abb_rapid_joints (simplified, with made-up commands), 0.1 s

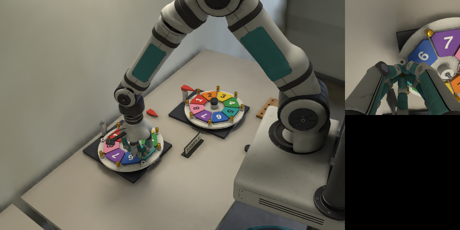R joints -11 30 115 0 35 85, 529 93 101, 0 0 -100, 27 -96 0, 6, tips 0 -11 146, 11 -3 146, 6 9 146, -6 9 146, -10 -3 146. Torso joints 708. Base. Camera 13 726 912, 40 -67 -63, -89 -46 -7
MoveAbsJ [-11.1,30.0,114.7,-0.1,35.1,85.5], v10, fine, tool0;
g_MoveTo 6.1;
Set_thumb [0.0,-10.6,146.1];
Set_index [10.8,-3.0,146.3];
Set_middle [6.5,9.5,145.8];
Set_ring [-6.4,9.1,146.2];
Set_little [-10.3,-3.1,145.6];
Set_torso [708.0];
Set_base [0.0,0.0,0.0];

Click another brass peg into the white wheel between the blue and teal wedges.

MoveAbsJ [-11.0,30.6,114.8,-0.1,34.3,85.4], v30, fine, tool0;
g_MoveTo 22.2;
Set_thumb [0.0,13.7,128.8];
Set_index [-21.2,6.2,119.2];
Set_middle [-12.6,-17.5,119.1];
Set_ring [14.3,-18.0,119.1];
Set_little [20.2,7.2,120.2];
Set_base [-0.2,0.0,0.0];
